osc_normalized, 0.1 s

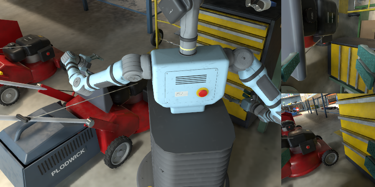R 300 -335 548, 92 38 -12, 35 -91 -21, 120. L 492 443 674, 59 -47 -66, 47 -47 75, 96. Camera -877 181 1550, 78 1 -63, -4 -100 -6

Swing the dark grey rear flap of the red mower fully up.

[0.000, 0.000, 0.000, 0.000, 0.000, 0.000, -1.00, 0.001, -0.006, 0.003, 0.000, 0.000, 0.000, -0.60]
